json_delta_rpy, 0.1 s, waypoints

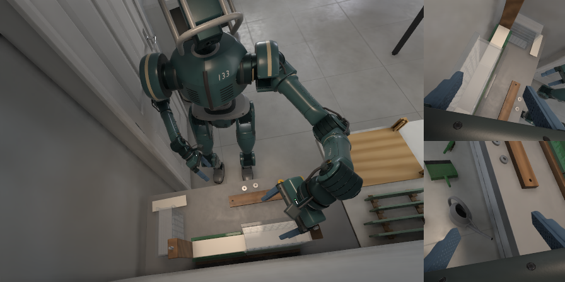R 292 -73 46, 42 60 -68, 83 5 56, 110. L 574 197 454, 20 -54 -82, -93 -37 2, 93. Base. Camera 676 128 1076, -47 -16 -87, -4 99 -16

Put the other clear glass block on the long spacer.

{"right": {"position": {"x": 0.2, "y": -0.5, "z": 0.2}, "rotation": {"roll": 0.0, "pitch": 0.0, "yaw": 0.5}}, "left": {"position": {"x": -16.2, "y": -7.0, "z": 4.2}, "rotation": {"roll": 1.4, "pitch": 1.0, "yaw": 5.2}, "grip": 0.87}, "base": {"forward": 0.0, "left": -0.1, "turn_left": 0.0}}
